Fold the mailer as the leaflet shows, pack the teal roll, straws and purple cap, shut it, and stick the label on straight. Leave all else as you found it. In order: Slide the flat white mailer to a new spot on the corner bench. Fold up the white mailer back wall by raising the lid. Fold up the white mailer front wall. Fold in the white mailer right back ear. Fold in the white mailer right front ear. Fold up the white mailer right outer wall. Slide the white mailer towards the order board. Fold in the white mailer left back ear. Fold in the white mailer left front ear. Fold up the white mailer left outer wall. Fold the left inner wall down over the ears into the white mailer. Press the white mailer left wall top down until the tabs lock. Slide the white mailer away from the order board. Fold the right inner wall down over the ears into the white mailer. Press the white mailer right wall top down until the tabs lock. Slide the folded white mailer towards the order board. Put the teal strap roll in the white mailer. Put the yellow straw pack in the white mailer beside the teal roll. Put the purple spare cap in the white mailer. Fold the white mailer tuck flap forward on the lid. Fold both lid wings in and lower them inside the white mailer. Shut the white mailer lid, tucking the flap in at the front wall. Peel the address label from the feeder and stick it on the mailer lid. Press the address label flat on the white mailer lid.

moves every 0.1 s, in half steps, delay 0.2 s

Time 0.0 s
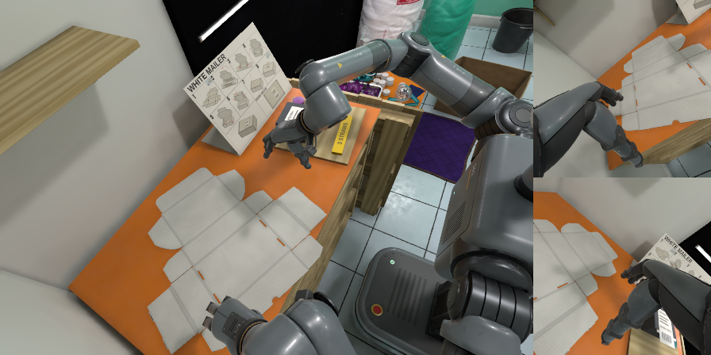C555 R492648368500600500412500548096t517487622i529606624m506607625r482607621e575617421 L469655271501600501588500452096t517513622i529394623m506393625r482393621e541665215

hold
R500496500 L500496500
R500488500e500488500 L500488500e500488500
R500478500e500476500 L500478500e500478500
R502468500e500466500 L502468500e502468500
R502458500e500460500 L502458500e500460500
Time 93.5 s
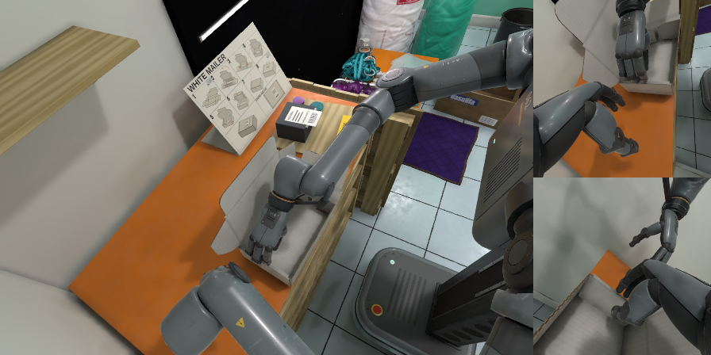C555 R478673312482597483448476418026t517525623i525567624m506568625r486568621e565627399 L460662283504598483521483404070t517497624i528410624m506410624r484410621e535621221

R503518503
R504520505
R505520507
R505526507
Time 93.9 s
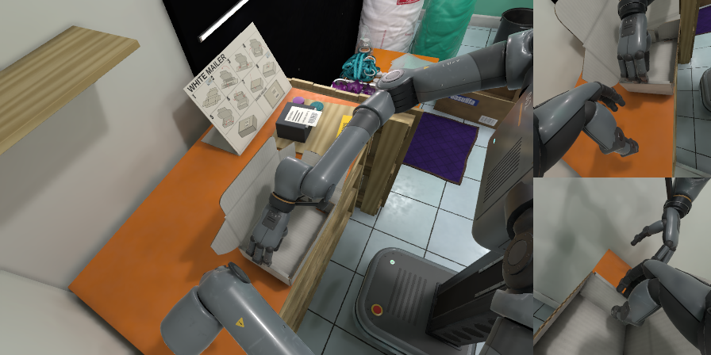C555 R478675313482597482448475418026t517525623i525568624m506568625r486568621e566628399 L460662283504598483521483404070t517497624i528410624m506410624r484410621e535621221

R505534507
R505540507
R505546507i500496501
R504546505
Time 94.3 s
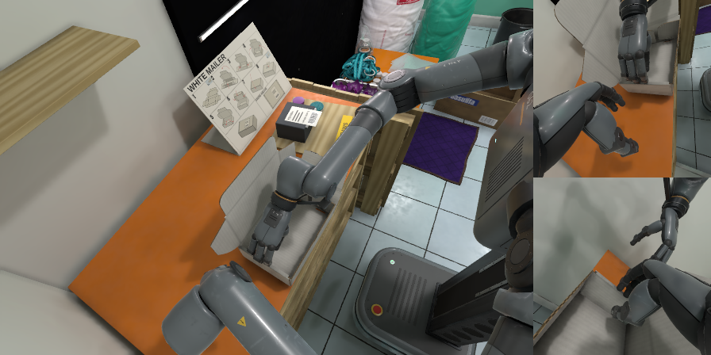C555 R478675314480596480448472419028t517525623i526572624m506568625r486568621e567629400 L460662283504598483521483404070t517497624i528410624m506410624r484410621e535621221

Ri499493500
Ri499492500
Ri499490499
R501542502t500497500i499494499m500504499r500505500 L496504500500502500500
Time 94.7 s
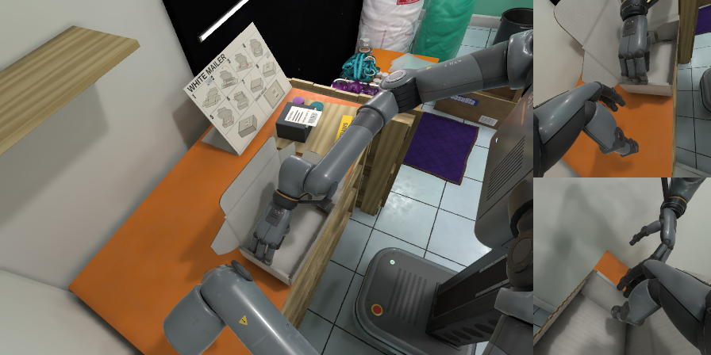C555 R479676314480596479448471419029t517525623i526573625m506568625r486568621e568630400 L460662283504598483521482404070t517497624i528410624m506410624r484410621e535621221

R500524500t500491501i500501500m500510500r499510500 L500504511502510499500
R498502496t500486501i501508500m500515500r499513501 L505504522506516500500
R499468498t500487500i501511500m500513500r499513500 L507504527508520499500
R507434506507500495500i501513500r499508500 L510502529506522500500
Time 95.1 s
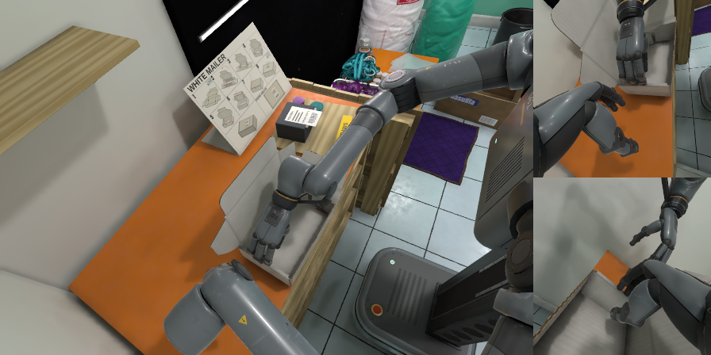C555 R479675314481596481448474419042t517517624i526574625m506577625r485577621e567629400 L461663286503599485515484402070t517497624i528410624m506410624r484410621e534622222

R524420531508500493500i501506500 L514500529506522500500
R543432558509500490500 L517498530506520500500
R552448574506500489500e527468571 L515500531506520500500
R555462581504500490500e540474577 L513502531506520500500
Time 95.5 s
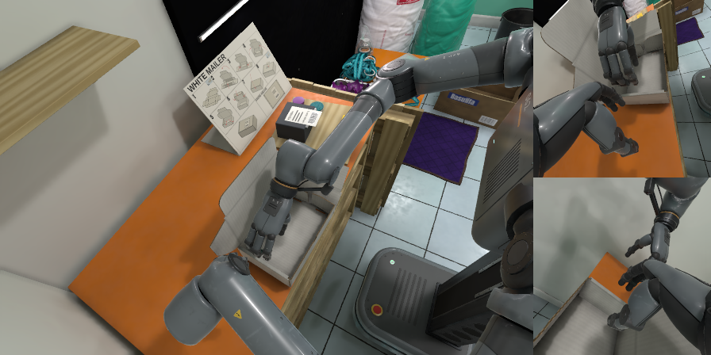C555 R483661320486598486447481418059t517509623i527585625m506585624r484585621e567622408 L464663291501599489499489401070t517497624i528410624m506410624r484410621e532624224

R556476583e550484575 L510504530506520498500
R558488584500500496500 L511502526506520498500
R559494586 L513502527506520500500
R562498587497498499500 L516502528506520500500
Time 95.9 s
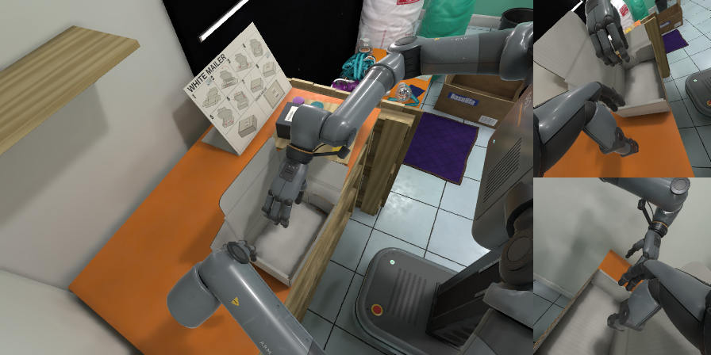C555 R496655337490599488446484418060t517509623i527585625m506585624r484585621e578619424 L466663298501600494484494402070t517497624i528410624m506410624r484410621e530626227

R560500588496498502500 L515502531506520500500
R560500588 L514504533506520500500
R560500588497500499500 L517508541504518500500
R560502588496500500500 L521514545504516500500
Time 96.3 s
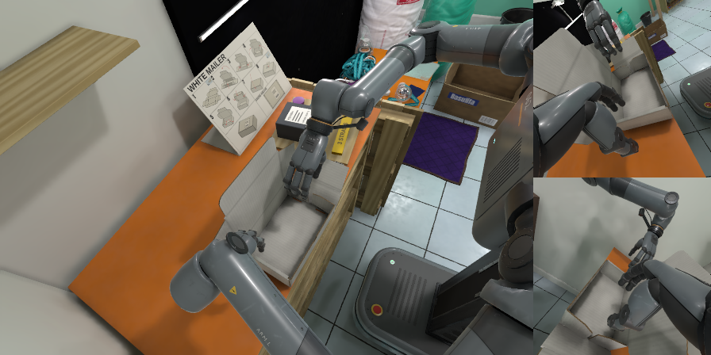C555 R509655356489598486446482418060t517509623i527585625m506585624r484585621e597618437 L469664305500600498469499405070t517497624i528410624m506410624r484410621e528628231

R560502588 L525518550504510500500
R560502588498500501500 L525520550502506499500
R560506588498500501500e591462521 L525520550
R558512589 L524522548
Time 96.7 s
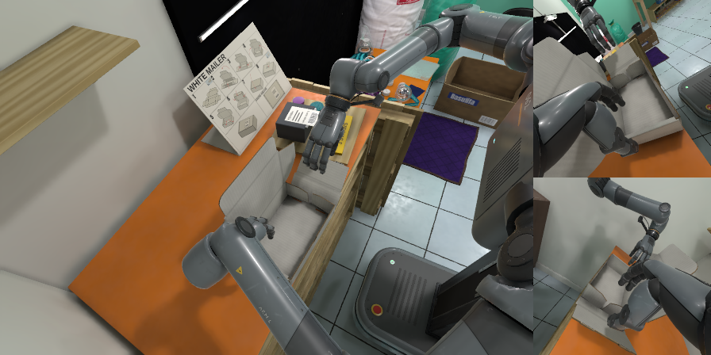C555 R521655375488598484446480418060t517509623i527585625m506585624r484585621e617613444 L474667316500600501461501408070t517497624i528410624m506410624r484410621e526631236

R555516587 L524524548
R552518580 L521522545
R534512551 L514512529
hold
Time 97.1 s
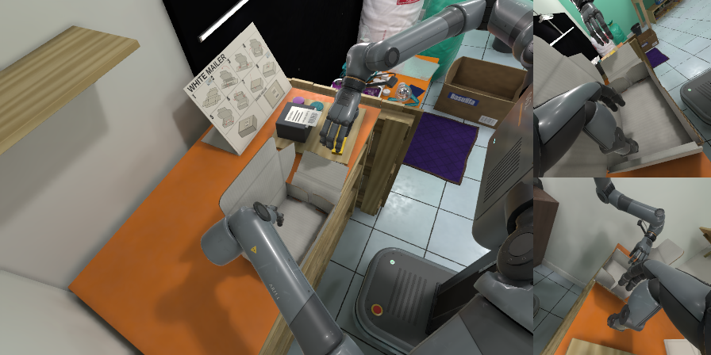C555 R533658393488598483446479418060t517509623i527585625m506585624r484585621e635605446 L480672326501600500460501408070t517497624i528410624m506410624r484410621e525635240

hold
hold
hold
R499516503493500503500 L498534496
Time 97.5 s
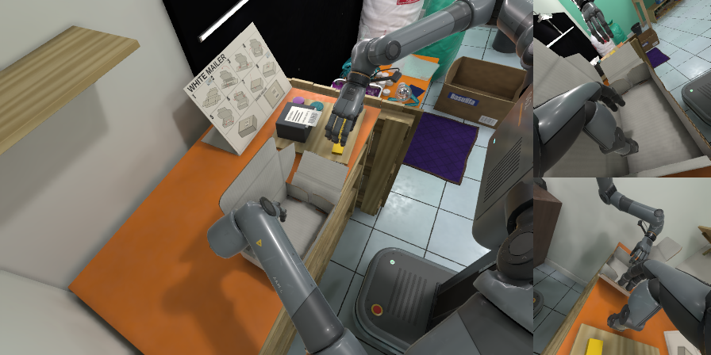C555 R535658395488598483446480418060t517509623i527585625m506585624r484585621e636605446 L480672327501600501460501408070t517497624i528410624m506410624r484410621e525635240

R499530503486500508500 L498568494
R496538500484500509500 L497584493
R495542498486500508500 L494578492
R496546495488500507500 L495560493
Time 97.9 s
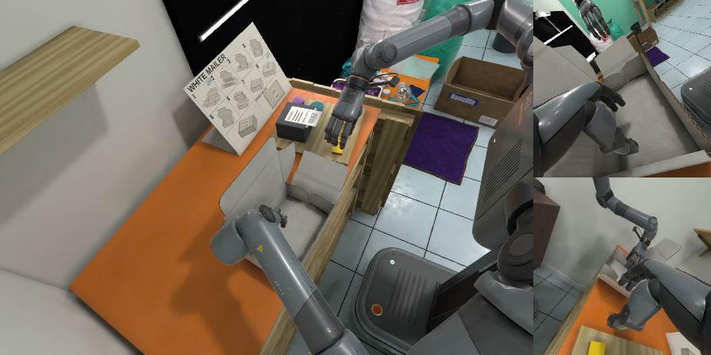C555 R534663395484596476448471420060t517509623i527585625m506585624r484585621e637609445 L480684326501600501460501408070t517497624i528410624m506410624r484410621e527638241

R497546493490500508500 L498540496501500502500
R497546493490500506500e499530492 L499530498
R494542492492500506500e494530492 L499524498
R484526476 L499520498
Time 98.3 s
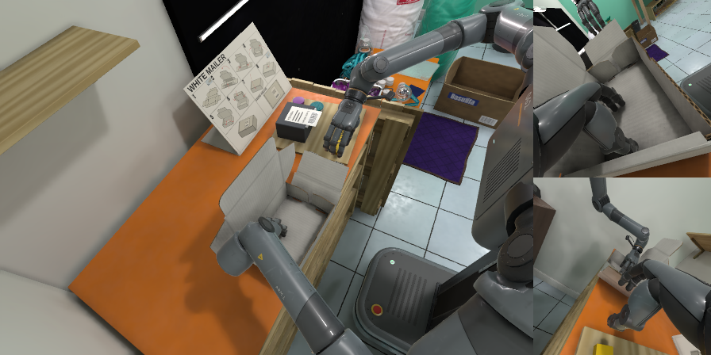C555 R533673393479592468450461423060t517509623i527585625m506585624r484585621e638617443 L479694326500600501460501408071t517497623i528410624m506410624r484410621e529641242

R471508462498500501500 Lm500500501
R465490456498500501500 L498520496
R467478455497500503500 Lt499498500
R467470457496500506500
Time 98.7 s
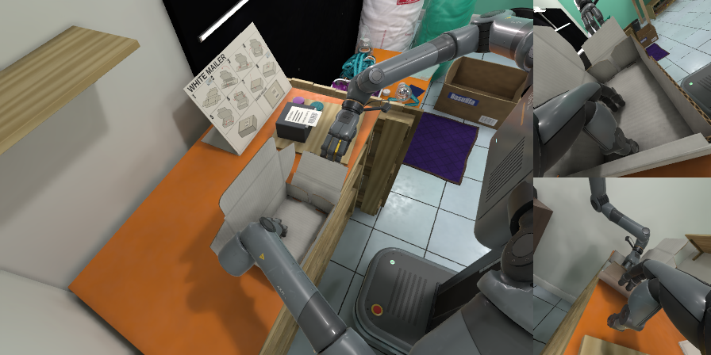C555 R529675386477591465450458424060t517509623i527585625m506585624r484585621e633622442 L479694326500600501460501408071t517498623i527411624m506410624r484410621e529641242

R466470460496500506500 Li500499501
R464474459496500506500
R464478454496500506500e466506497 Lt499497501
R461484447494500507500e461508494 Lm500499501
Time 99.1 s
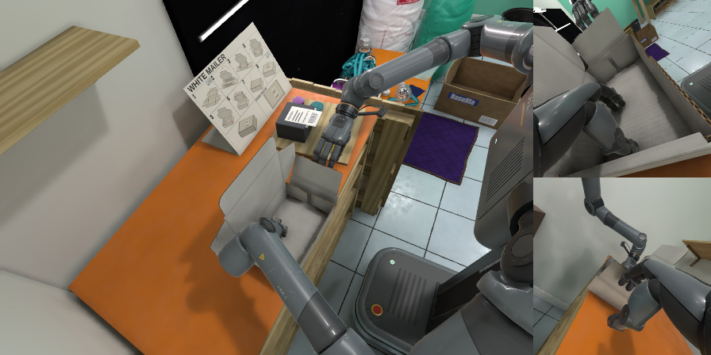C555 R522669378473589463452454425057t517509623i527585625m506580624r484585621e627624441 L479694326500600502460502408070t517498623i527411625m506411624r484410621e529641242

R460490450496500506500m500502500 Lm500498501
R461498451496500506500m500502500
R463506452496500506500 Lt500498500i500497499m500499500
R465516458496500506500 Lt500493500i500501500m500502500
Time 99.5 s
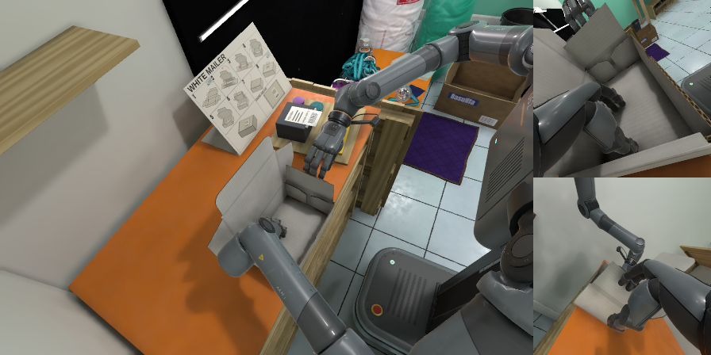C555 R514666366469586459455449426060t517509623i527585625m506585624r484585621e618627439 L479694326500600502461501408070t517497624i527411625m506410625r484410621e529641242

R469526461496500506500 Lt501486500i500505500m500504500
R473536470i500501499m500499500 Lt501484500i500506500
R477542477i500502499 Lt501488500i500505500m500503500
R476542479507502495500 Lt501493500i500503500m500501500
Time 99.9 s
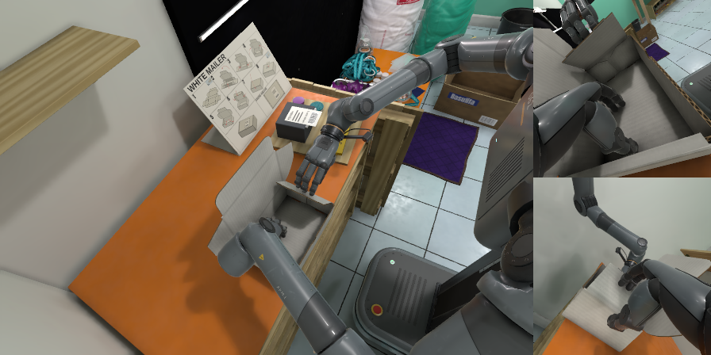C555 R508671358466584457457446428060t517509623i527584625m506586624r484585621e612633435 L479694326499600501461501408067t516495624i527412625m506412624r484410621e529641242

R477536477511502491500i500501500 Lt501497500i500501500
R483520485 Lt500499500m500499500
R491510495 Lt500501500i500499500
Ri500499500m500501501 Lm500498500
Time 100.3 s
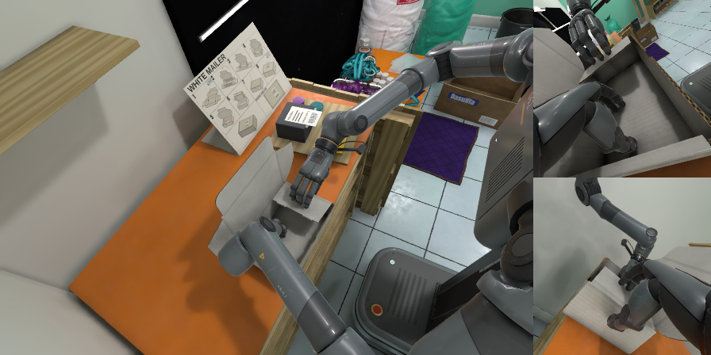C555 R505677354469587461455451426060t517509623i527586624m506585624r484585621e606634432 L479694326499600501460501408063t517492623i527413625m506412624r484410621e529641242

Lt500502500
R496504500501500497500t500503500i500496500m500497500r500497500 Lt500503500
R495508498507500495500t500506500i499494500m500495500r500495500e487486505 Li500498500
R495516498513500490500
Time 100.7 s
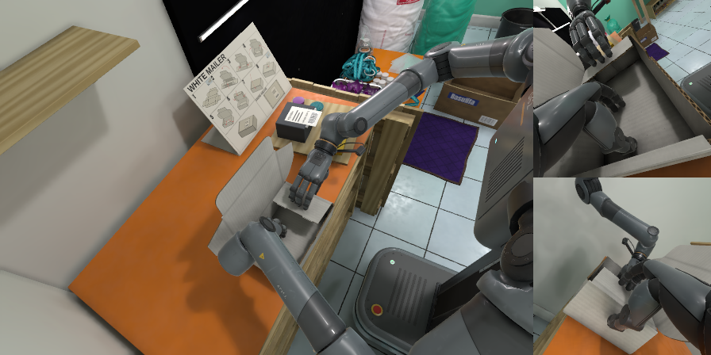C555 R505678354469587461455451426059t517509623i527584624m506585625r484584621e606634432 L479694326499600501460501408064t517492623i527413625m506411624r484410621e529641243

R496522500520500485500t500505500i499495500m500495500r500495500
R496528500524502484500t501506500m500498500r500496500
R496528502524502486500
R496524502523502486500t500505500i500496500m500498500r500496500
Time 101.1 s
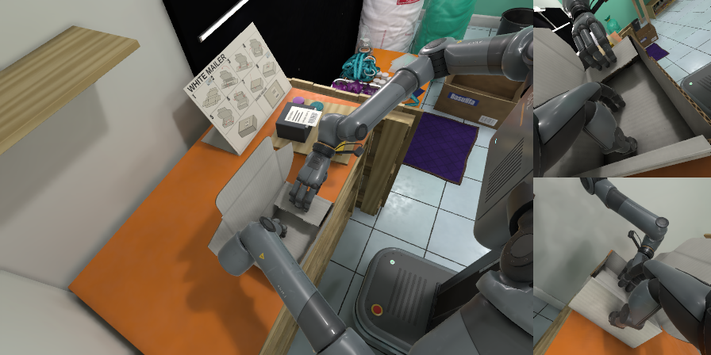C555 R505682354477594473450465420048t517516623i527580624m506581625r485578621e601631433 L479694326499600501460501408064t517492623i527413625m506411624r484410621e529641242

R494522502523502486500t500504500i500495500m500497500r500496500
R496524502523502486500t500504500m500497500r500496500
R497522503521502487500t500504500i500495500m500497500r500497500
R497518503517500489500t500504500i500495500m500497500r500499500
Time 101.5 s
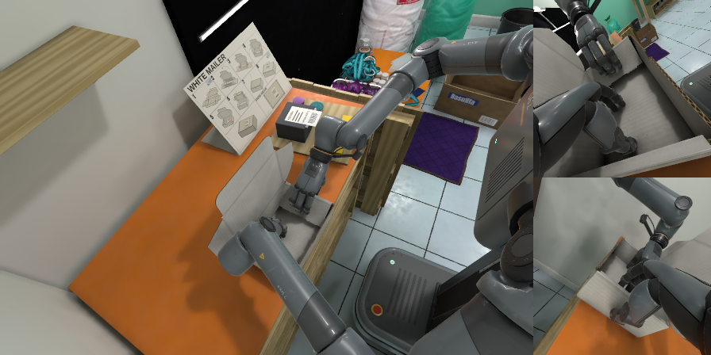C555 R505686355486598489447484417040t517521623i526577624m506578625r485574621e595629431 L479694326499600501460501408064t517492623i527413625m506411624r484410621e529641243

R497512503513500490500t500504499i500495500m500497500r500499500
Rt500504499i500495500m500496500
hold
R496502502t500503500i500495500m500497500r500499500 L496502502
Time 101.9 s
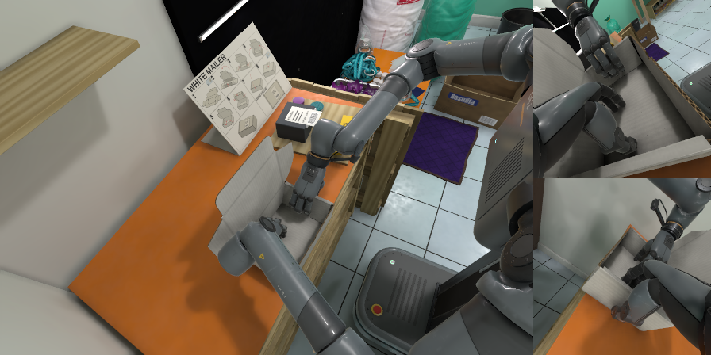C555 R505688355493600499446495416031t517526623i526573624m506574625r485572621e591628429 L479694326499600501460501408064t517492623i527413625m506411624r484410621e529641242

Rt500504499i500495499m500497499
Rt500506499i500495499m500497499r500499500 Lt500502500
Rt500507498i500495499m500497499r500499500
Rt501508498i500495499r500499500
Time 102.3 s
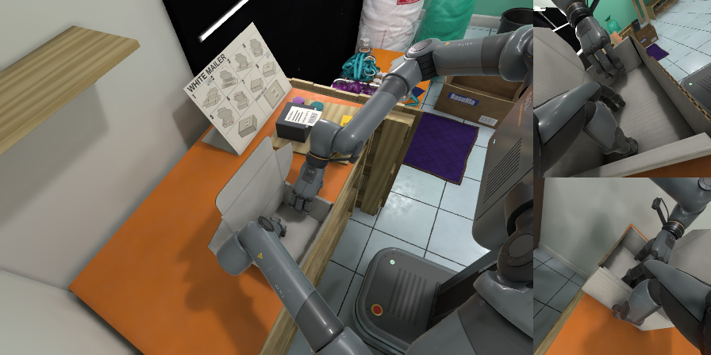C555 R505689356493600499446495416026t517527623i526570624m506571624r485571621e592628429 L479694326500600501460501408067t517495623i527411625m506411624r484410621e529641243

R499500498t501508498i500494499m500498500r500499500
Rt501509498i500494499m500498500r500498500 L501504497
R498502496502500499500t501510498i499493499m500497500 L502514495
Rt501511497r500498500 L504520494
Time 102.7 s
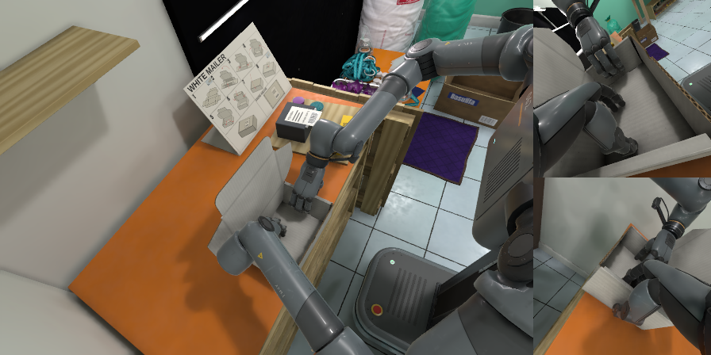C555 R505689356493600499446495416023t517529622i525568624m506569624r485570621e592628429 L479694326500600501460501408068t517495623i527411625m506411624r484410621e529641243

R500502500502500499500t502513497i499492498m500497499r500498500 L504522494
Rt502514497i499491498m500496499
R501504502501500497500t502515496i499490498r500498500
Rt502516495i499489497m500495498r500498499
